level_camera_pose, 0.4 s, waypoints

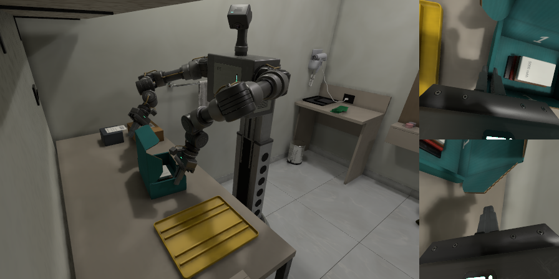R -373 463 1006, -36 67 -65, -32 -75 -58, 0. L -129 573 789, -41 89 -21, -46 -1 89, 9. Base. Camera 633, 1 43 90, 100 -2 0
R407616502464567435468425442000 L468643447459589479454499589009 B500500500

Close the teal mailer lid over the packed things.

L470643449461589476445499584006
